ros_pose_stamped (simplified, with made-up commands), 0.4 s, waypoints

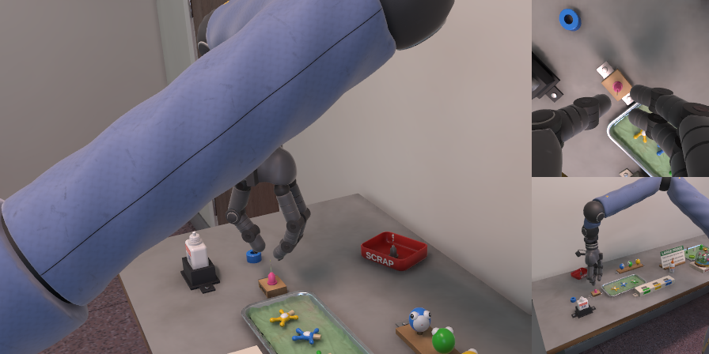R 726 -147 93, 2 0 -100, 24 -97 1, 20, tips 0 -22 177, 15 20 178, -15 21 178. Camera -149 -841 638, 73 58 -36, 59 -80 -9
pose: {position: {x: 0.7259, y: -0.1469, z: 0.0930}, orientation: {x: 0.992, y: 0.123, z: 0.009, w: 0.002}}
gripper: {position: 0.0202}
thumb: {thumb_x: 0.0000, thumb_y: -0.0222, thumb_z: 0.1766}
index: {index_x: 0.0152, index_y: 0.0202, index_z: 0.1780}
middle: {middle_x: -0.0152, middle_y: 0.0207, middle_z: 0.1782}

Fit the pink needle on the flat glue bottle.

pose: {position: {x: 0.7194, y: -0.1439, z: 0.0363}, orientation: {x: 0.992, y: 0.122, z: 0.001, w: -0.003}}
gripper: {position: 0.0201}
thumb: {thumb_x: 0.0000, thumb_y: -0.0225, thumb_z: 0.1759}
index: {index_x: 0.0152, index_y: 0.0198, index_z: 0.1774}
middle: {middle_x: -0.0152, middle_y: 0.0212, middle_z: 0.1787}
